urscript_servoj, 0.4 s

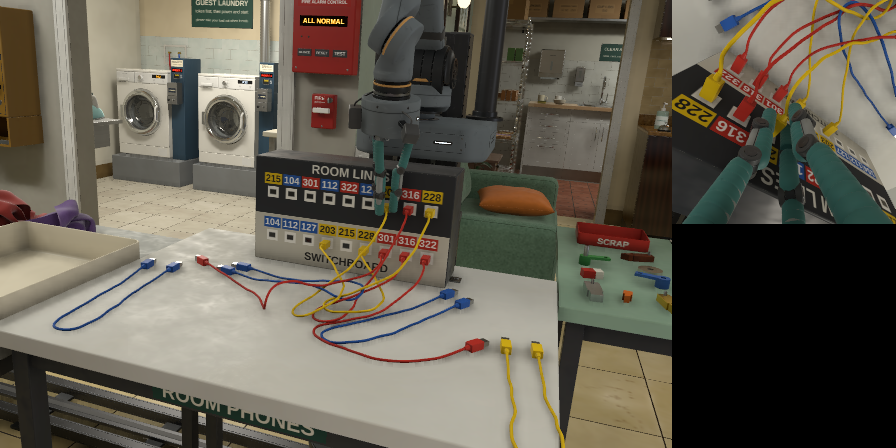R joints -25 27 21 136 -14 37 93, 413 47 154, -16 -4 -99, 97 -19 -15, 18. Torso joints 853. Base. Camera 1434 292 396, -92 -30 -26, -32 94 5
servoj([-0.4360, 0.4694, 0.3594, 2.3820, -0.2461, 0.6517, 1.6248])
rq_move(219)
set_torso([0.853])
set_base([0.000, 0.000, 0.0000])

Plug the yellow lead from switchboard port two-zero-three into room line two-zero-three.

servoj([-0.4463, 0.4804, 0.3354, 2.4366, -0.2484, 0.6438, 1.6368])
rq_move(237)
set_base([0.000, 0.000, 0.0002])
